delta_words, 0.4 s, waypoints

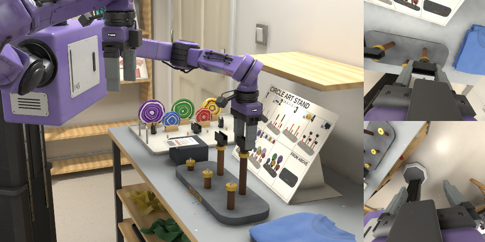R -134 236 1047, 0 100 0, -23 0 -97, 94. L 181 472 1295, 0 100 0, 37 0 -93, 55. Base. Camera 665, 0 30 95, 100 0 0

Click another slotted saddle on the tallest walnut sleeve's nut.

R right 0 L down 14 close 10 B500500500
